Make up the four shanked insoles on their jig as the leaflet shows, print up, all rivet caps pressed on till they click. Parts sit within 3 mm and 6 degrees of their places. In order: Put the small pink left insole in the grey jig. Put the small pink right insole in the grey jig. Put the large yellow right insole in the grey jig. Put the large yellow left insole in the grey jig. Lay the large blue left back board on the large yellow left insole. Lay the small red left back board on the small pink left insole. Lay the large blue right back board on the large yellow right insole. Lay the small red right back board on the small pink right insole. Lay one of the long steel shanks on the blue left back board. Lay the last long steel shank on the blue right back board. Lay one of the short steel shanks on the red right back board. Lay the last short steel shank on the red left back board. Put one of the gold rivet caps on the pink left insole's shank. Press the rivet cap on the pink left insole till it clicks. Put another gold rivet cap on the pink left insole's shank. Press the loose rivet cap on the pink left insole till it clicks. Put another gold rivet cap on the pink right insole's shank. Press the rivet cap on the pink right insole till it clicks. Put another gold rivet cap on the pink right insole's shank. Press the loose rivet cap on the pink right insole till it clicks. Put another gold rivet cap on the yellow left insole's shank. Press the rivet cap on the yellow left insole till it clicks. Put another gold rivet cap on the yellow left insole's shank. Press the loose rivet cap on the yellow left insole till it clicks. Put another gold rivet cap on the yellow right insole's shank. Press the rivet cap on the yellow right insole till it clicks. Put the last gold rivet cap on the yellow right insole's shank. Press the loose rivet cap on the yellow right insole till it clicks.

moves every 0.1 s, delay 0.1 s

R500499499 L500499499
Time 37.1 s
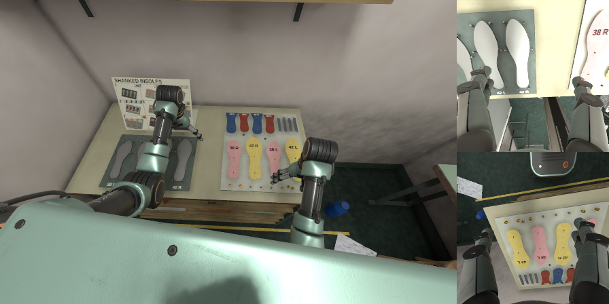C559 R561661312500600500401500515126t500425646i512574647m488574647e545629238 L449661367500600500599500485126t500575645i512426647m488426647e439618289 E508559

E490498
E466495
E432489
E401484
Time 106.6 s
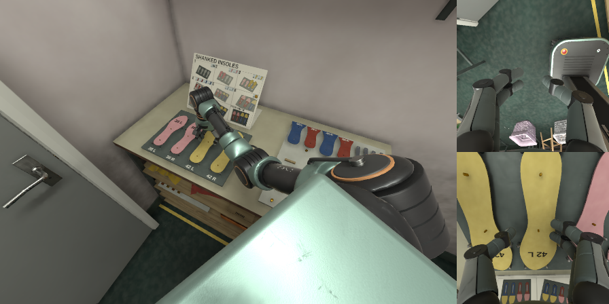C552 R480653387500600503409499542053t500464645i512535646m488534647e524612320 L417686220492599490586512549030t500524645i512477647m488477647e463619158 E464552

R557499502499501500500t500506499i500496500m500495499
R558499503t500502500i500499500m500499500
R558498504t500506499i500496499m500496499
R557498505t500498500i500499500m500501500
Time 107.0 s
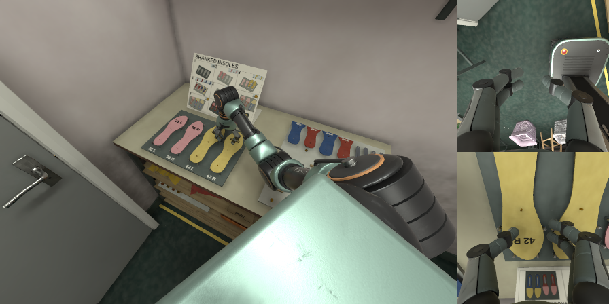C552 R503653388500600502410499543046t500469645i512532646m488531646e545615321 L417686220492599490586512549030t500524645i512477647m488477647e462619158 E464552

R557498507499501500500
R556499508
R556499509
R555498511
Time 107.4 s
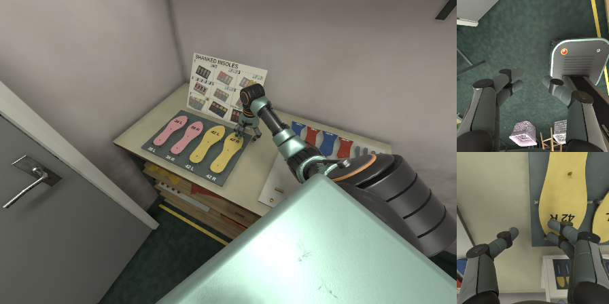C552 R526653391500600501410499544047t500467645i512532646m488531646e567609322 L416686220492599490586512549030t500524645i512477647m488477647e462619158 E464552

R555498512500501500500
R554498513
R553498514
R554498516499501500500
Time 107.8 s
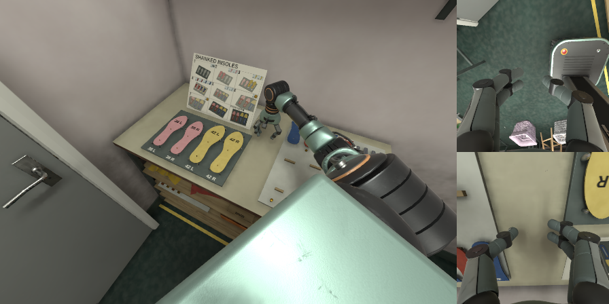C552 R550653397500600501410500545047t500467645i512532646m488532646e582599323 L416686220491599490586512549030t500524645i512477647m488477647e462619158 E464552

R552498517
R552498519
R552498519
R548499519
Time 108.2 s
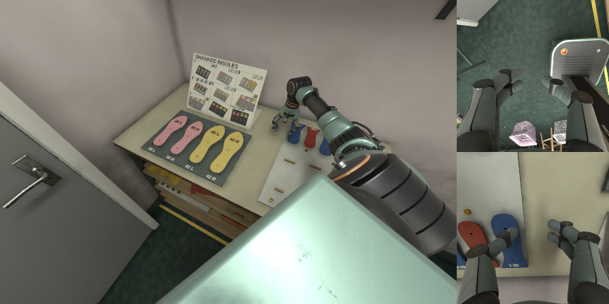C552 R572653405499600500411500545047t500467645i512532646m488532646e584591327 L416686220491599490586512549030t500524645i512477647m488477647e462619158 E464552

R541499517501501499500
R527501511
R515501506
R505501501500500499500
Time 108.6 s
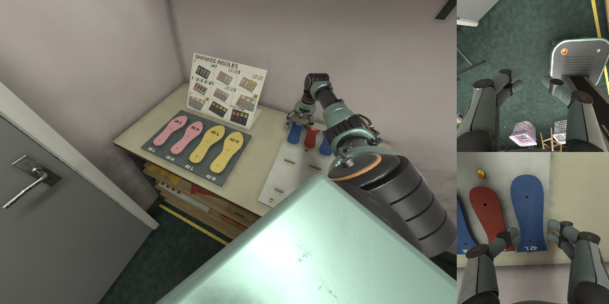C552 R587653411499600500411499546047t500467645i512532646m488532646e580587332 L416686220491599490586512549030t500524645i512477647m488477647e462619158 E464552

hold
hold
hold
hold
hold
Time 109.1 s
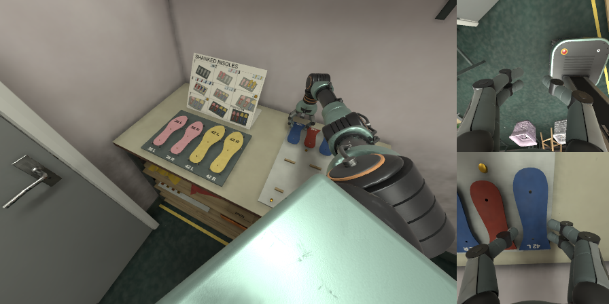C552 R588654411500600500411500546047t500467645i512532646m488532646e579587333 L416686220491599490586512549030t500524645i512477647m488477647e462619158 E464552

R499498499
hold
R499498499
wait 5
R499502498
R498506498
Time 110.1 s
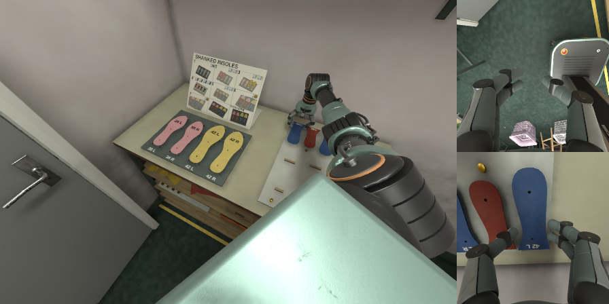C552 R587654411500600500411500546047t500467645i512532646m488532646e579588333 L416686220491599490586512549030t500524645i512477647m488477647e462619158 E464552

R498511498500499500500
R498513498
R499511498
R500506499
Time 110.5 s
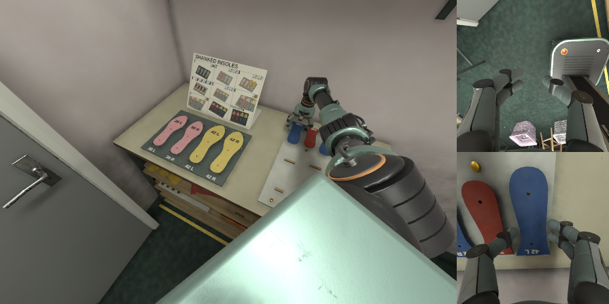C552 R587659411500600500411500545047t500467645i512532646m488532646e577589333 L416686220491599490586512549030t500524645i512477647m488477647e462619158 E464552

R500502499
hold
R500499499
Rt500503500i500496500m500496500
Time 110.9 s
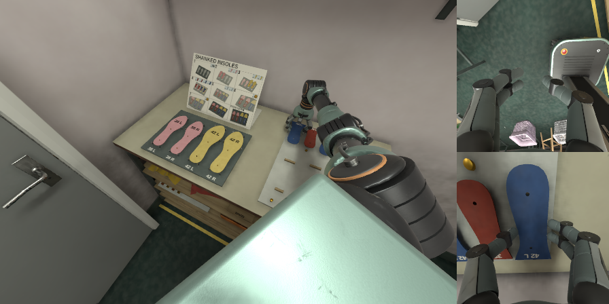C552 R587660411500600500411500545047t500467645i512532646m488532646e576589334 L416686220491599490586512549030t500524645i512477647m488477647e462619158 E464552

Rt500504500i500495500
Rt500504500m500496500
Rt500504500i500496500m500496500
Rt500504500i500496500m500496500
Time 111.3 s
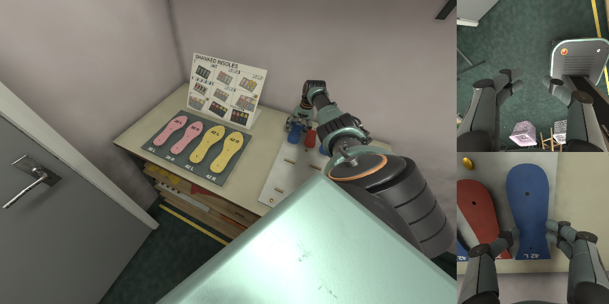C552 R587660411500600500411500545040t500471645i512528646m488528646e576589334 L416686220491599490586512549030t500524645i512477647m488477647e462619158 E464552

Rt500504500i500496500m500496500
R500499498t500504500i500495500m500496500
Rt500501500m500499500
Rt500502500i500499500
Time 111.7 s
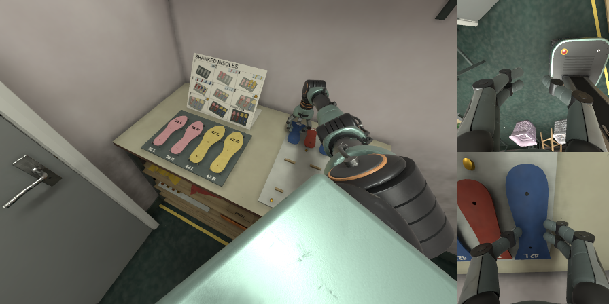C552 R587660411500600500411500545034t500474645i512525647m488525647e576589333 L416686220491599490586512549030t500524645i512477647m488477647e462619158 E464552

Rt500508498i500494499m500494499
Rt500513496i500490497m500490497
Rt500515495i500488497m500488497
hold
R500498499
R500496499i500488496
R500491499
R500486498
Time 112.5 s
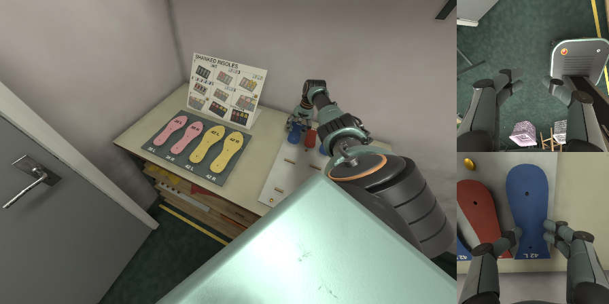C552 R587659411500600500411500545034t500474645i512525647m488525647e577589333 L416686220491599490586512549030t500524645i512477647m488477647e462619158 E464552

R499485498
R499487498
hold
R500496499
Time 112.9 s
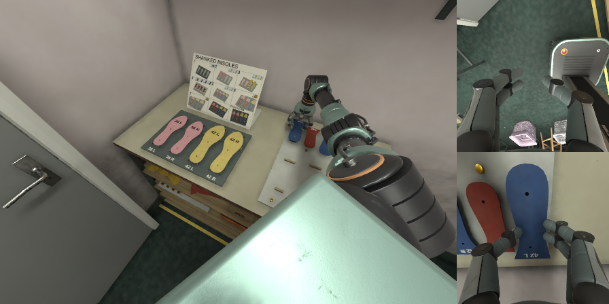C552 R587654411500600500411500545034t500474645i512525647m488525647e579588332 L416686220491599490586512549030t500524645i512477647m488477647e462619158 E464552

hold
hold
R492498495
R483498491
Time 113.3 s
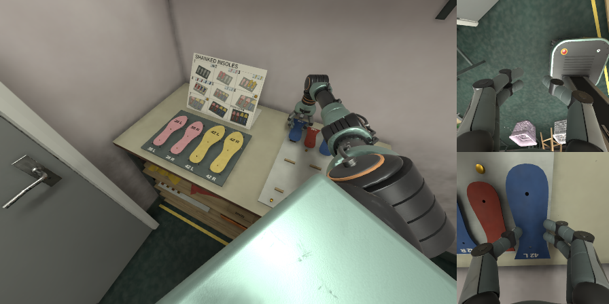C552 R585654411500600500411500545034t500474645i512525647m488525647e580589331 L416686220491599490586512549030t500524645i512477647m488477647e462619158 E464552

R471499485
R460499480
R450499476
R447498476
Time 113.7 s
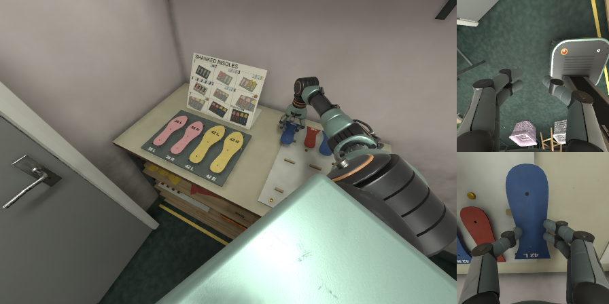C552 R570654404501600500411500545034t500474645i512525647m488525647e584594325 L416686220491599490586512549030t500524645i512477647m488477647e462619158 E464552

R447499478
R446499479
R446499481
R446498482
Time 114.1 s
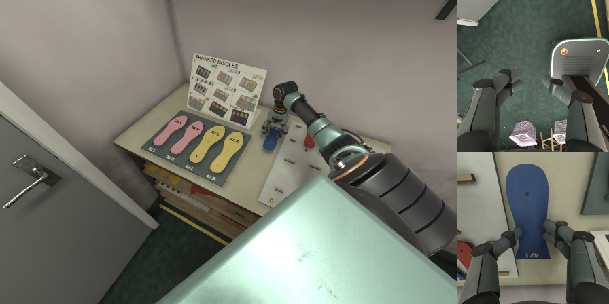C552 R548655395500600500411500545034t500474645i512525647m488525647e579602322 L416686220491599490586512549030t500524645i512477647m488477647e462619158 E464552

R445498483
R445498484
R444499486
R444499487
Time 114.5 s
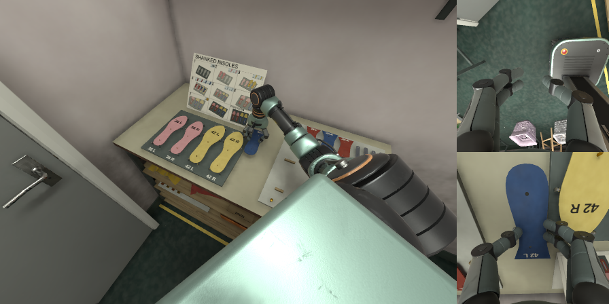C552 R524654389500600500411500546034t500474645i512525647m488525647e563611321 L416686220491599490586512549030t500524645i512477647m488477647e462619158 E464552

R444499488
R444498489
R445499491
R444499492501500500500
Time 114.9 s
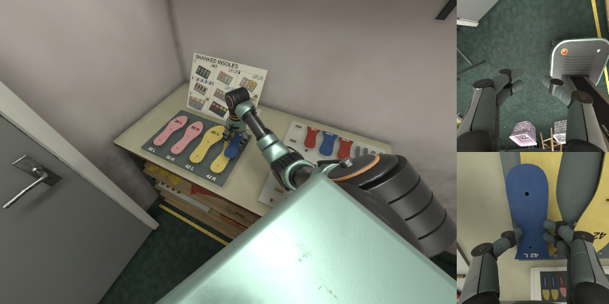C552 R501654385500600500411500546034t500474645i512525647m488525647e541616319 L417686220491599490586512549030t500524645i512477647m488477647e462619158 E464552

R444499494
R444499495
R448499496
R453500497
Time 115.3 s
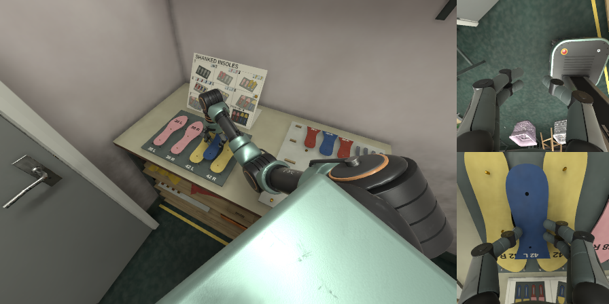C552 R478655383501600500411500546034t500474645i512525647m488525647e520612318 L417686220491599490586512549030t500524645i512477647m488477647e463619158 E464552

R465501498
R480502499
R491501499
R498500499500499500500
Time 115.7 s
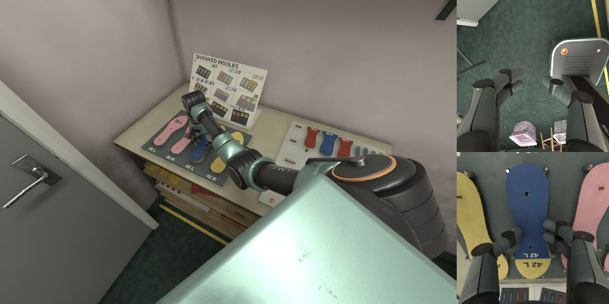C552 R467656383501600500411500545034t500474645i512525647m488525647e512608318 L417686220492599490586512549030t500524645i512477647m488477647e463619158 E464552

hold
hold
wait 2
R502499500
R503499500
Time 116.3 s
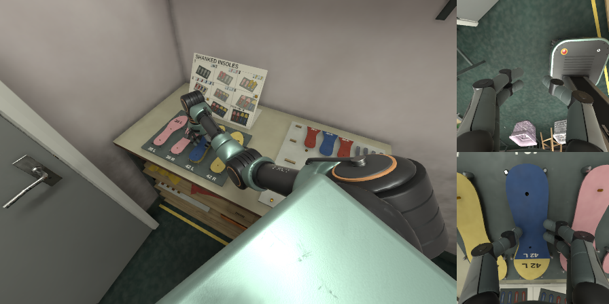C552 R467656383501600500411501545034t500474645i512525647m488525647e512608318 L417686220492599490586512549030t500524645i512477647m488477647e463619158 E464552

hold
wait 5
R500500499
R500501499501500500500
R501502499
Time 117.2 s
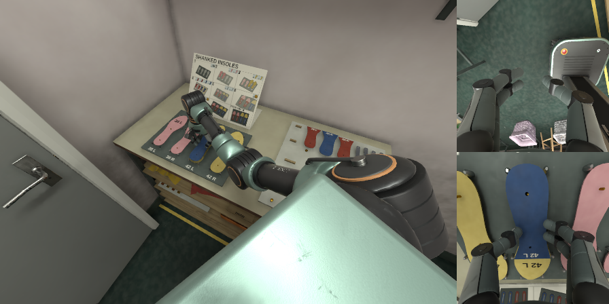C552 R467656383501600500411500545034t500474645i512525647m488525647e512608318 L417686220492599490586512549030t500524645i512477647m488477647e463619158 E464552

R501503499501500500500
R501504499
R500504499
R500503499
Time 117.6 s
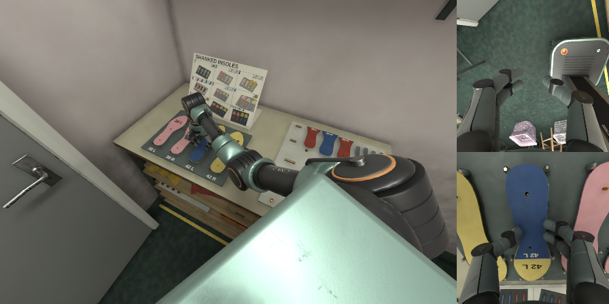C552 R467658383501600501411500545034t500474645i512525647m488525647e512609318 L417686220492599490586512549030t500524645i512477647m488477647e463619158 E464552

R500502499
R501502499
hold
hold
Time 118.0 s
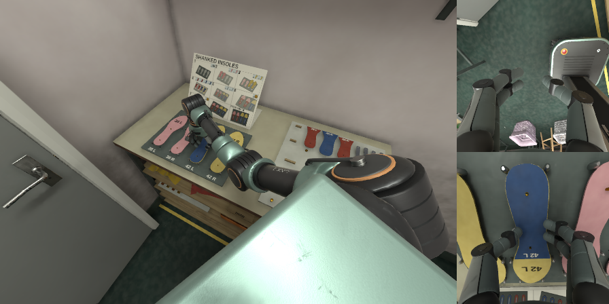C552 R467659383501600501411500545034t500474645i512525647m488525647e512609317 L417686220492599490586512549030t500524645i512477647m488477647e463619158 E464552

hold
Rt500514496i500490497m500490497
Rt500506498i500496499m500496499
Rt500498500i500503500m500503500
Rt500495500i500505500m500505500
Rt500494500i500506500m500506500
Rt500496500i500504500m500504500
Ri500501500m500501500
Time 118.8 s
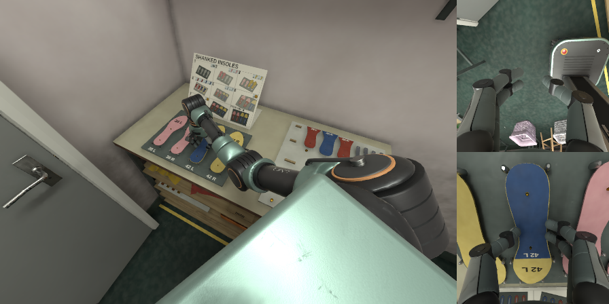C552 R467659383501600501411500545043t500469645i512530647m488530647e512609317 L417686220492599490586512549030t500524645i512477647m488477647e463619158 E464552

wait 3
R500498499
R500496499
R501493500
R501490499
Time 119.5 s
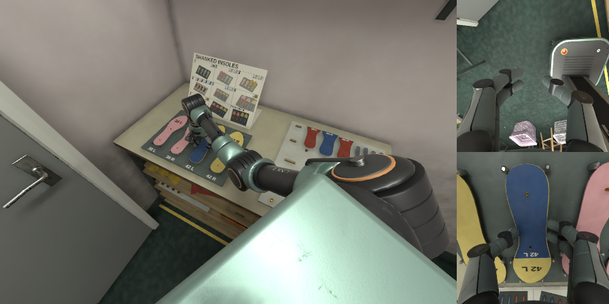C552 R467658383501600501411500545044t500469645i512530647m488530647e512609318 L417686220492599490586512549030t500524645i512477647m488477647e463619158 E464552

R501488499
R500489499
R501492500
R501496500
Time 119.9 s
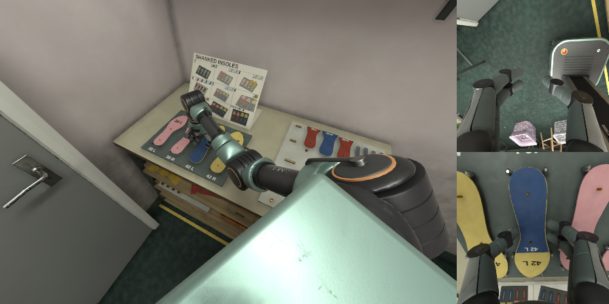C552 R467654383501600501411500545044t500469645i512530647m488530647e512609318 L417686220492599490586512549030t500524645i512477647m488477647e463619158 E464552

hold
hold
R508498500m500499500
R518498501t500504499i500497499m500496499
R533499504t500500501i500499500m500499500
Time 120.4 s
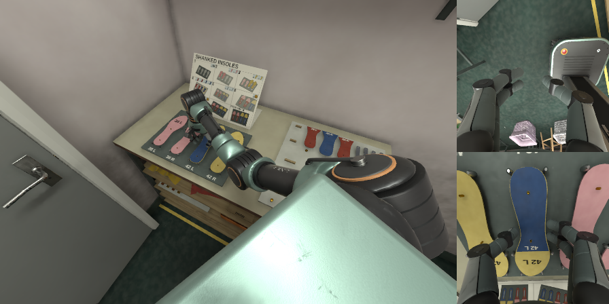C552 R469653383501600502411500545044t500469645i512530646m488530647e514610318 L417686220492599490586512549030t500524645i512477647m488477647e463619158 E464552

R544499506t500504500i500497500m500497500
R551499507t500500501i500500501m500501500
R553499506
R554499507t500499500i500501500
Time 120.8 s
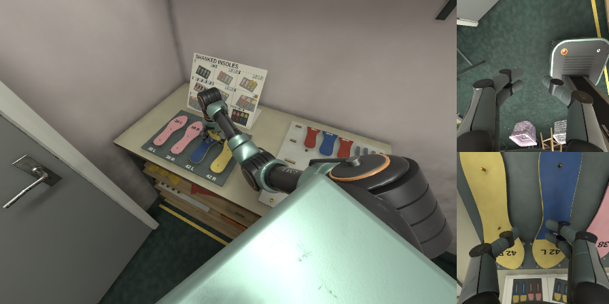C552 R487653386501600502411500545040t500471646i512528647m488528647e530614320 L417686220492599490586512549030t500524645i512477647m488477647e462619158 E464552

R554498507
R555498507499501500500
R555498507
R554498507
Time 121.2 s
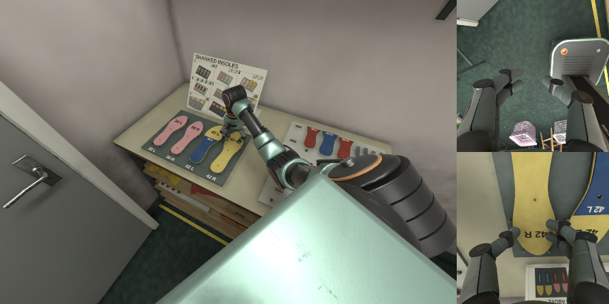C552 R510653389501600501411500545041t500470646i512529647m488529646e551613322 L417686220492599490586512549030t500524645i512477647m488477647e462619158 E464552

R553499507
R555498507
R553498506
R554498506
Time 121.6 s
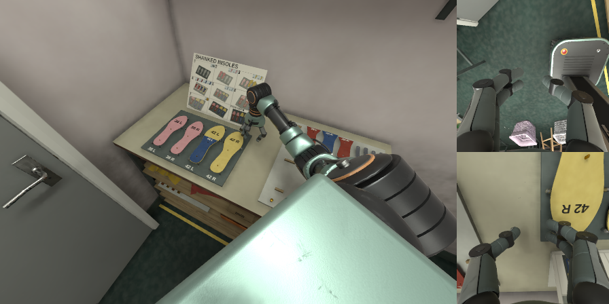C552 R533653392501600501411500545041t500470646i512529647m488529646e572606322 L416686220492599490586512549030t500524645i512477647m488477647e462619158 E464552

R553498507
R553498507
R553498506
R553498506
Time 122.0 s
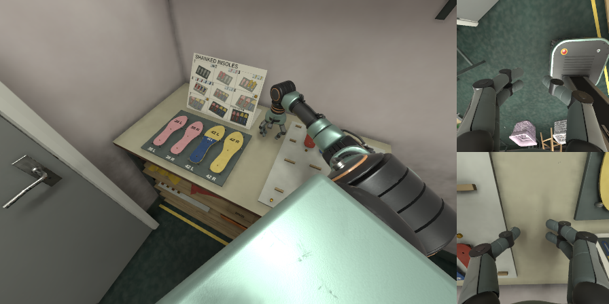C552 R555653396500600501411500545041t500470646i512529647m488529646e587595322 L416686220491599490586512549030t500524645i512477647m488477647e462619158 E464552

R554498507500501500500
R553498507
R553498506500500500500
R554498506
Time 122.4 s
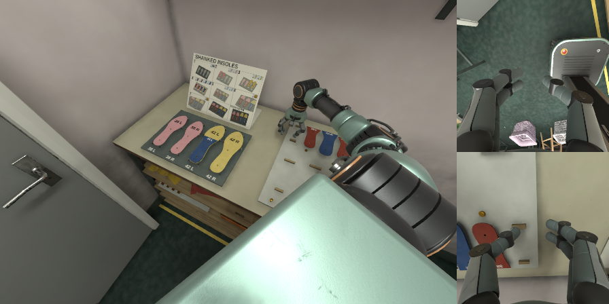C552 R578653399500600500411500546041t500470646i512529647m488529646e596585321 L416686220491599490586512549030t500524645i512477647m488477647e462619158 E464552

R552498506500500500500
R548498506
R541500505
R528501503
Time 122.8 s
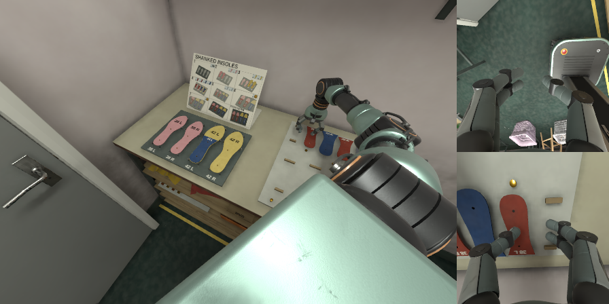C552 R599652402499600500411499546041t500470646i512529647m488529646e595582324 L416686220491599490586512549030t500524645i512477647m488477647e462619158 E464552

R514502501
R506501500
hold
hold
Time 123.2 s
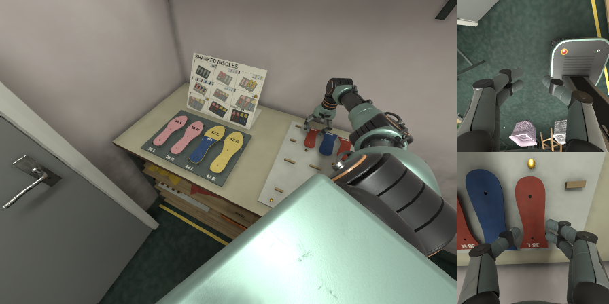C552 R606653403500600500411500546041t500470646i512529647m488529646e594582325 L416686220491599490586512549030t500524645i512477647m488477647e462619158 E464552

hold
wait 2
R498498498
hold
hold
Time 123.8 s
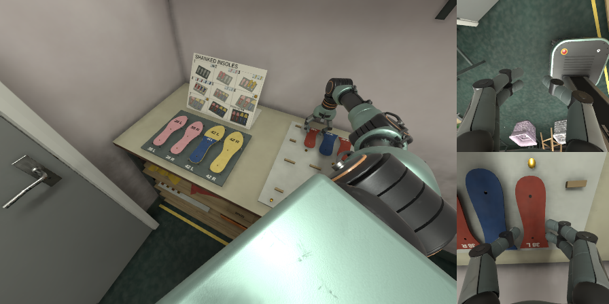C552 R605653402500600500411500546041t500470646i512529647m488529646e594582324 L416686220491599490586512549030t500524645i512477647m488477647e462619158 E464552

hold
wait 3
R499502499
R499507499
R499511499
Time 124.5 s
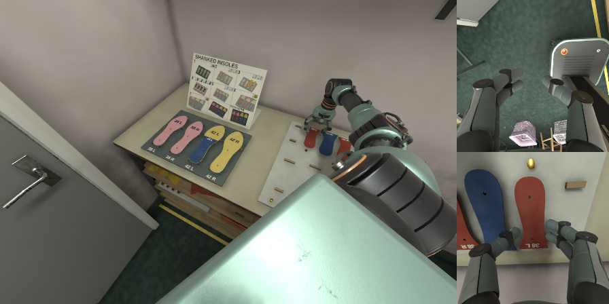C552 R605655403500600500411500546041t500470646i512529647m488529646e593583325 L416686220491599490586512549030t500524645i512477647m488477647e462619158 E464552

R499513500
R499511500
R499507499
R500502498
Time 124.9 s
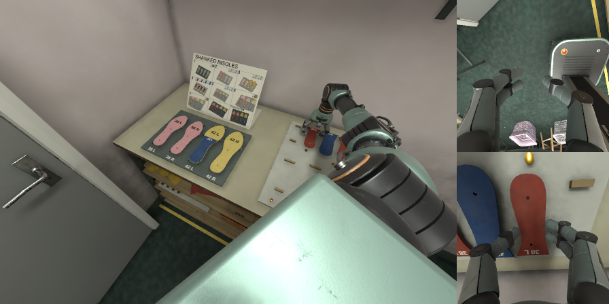C552 R605660403500600500411500546041t500470646i512529647m488529646e590586326 L416686220491599490586512549030t500524645i512477647m488477647e462619158 E464552

R500500498
hold
hold
Rt500505500i500495500m500495500
hold
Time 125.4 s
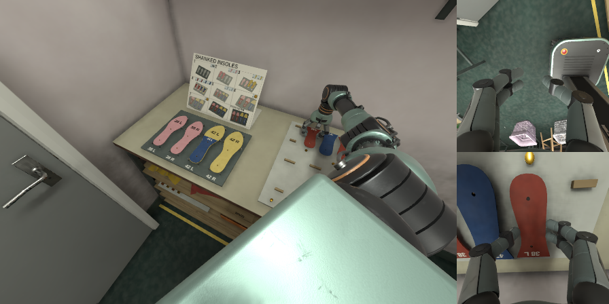C552 R605660403500600500411500546040t500471646i512528647m488528646e590586326 L416686220491599490586512549030t500524645i512477647m488477647e462619158 E464552

Rt500505500i500495500m500495500
Rt500505500i500495500m500495500
R500499499t500505500i500495500m500495500
Rt500505500i500495500m500501500
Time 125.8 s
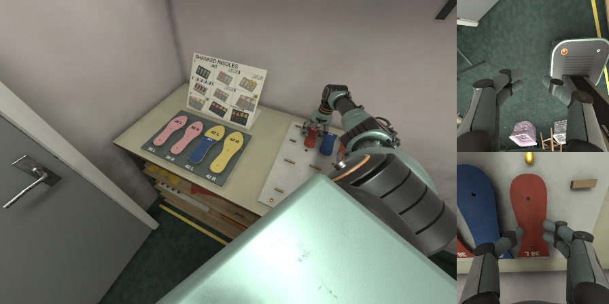C552 R605660403500600500411500546029t500477646i512523647m488523647e590586326 L416686220491599490586512549030t500524645i512477647m488477647e462619158 E464552

Rt500503499i500498499m500498499
Rt500509497i500494498m500494498
Rt500514495i500489497m500489497
Rt500516494i500487496m500487496
R500498499
R500497499
R500493499
R499488499
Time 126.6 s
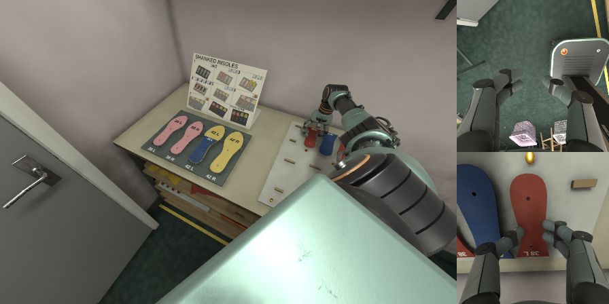C552 R605660403500600500411500546029t500477646i512523647m488523647e591585326 L416686220491599490586512549030t500524645i512477647m488477647e462619158 E464552

R499485498
R499486498500499500500
R500490499
hold
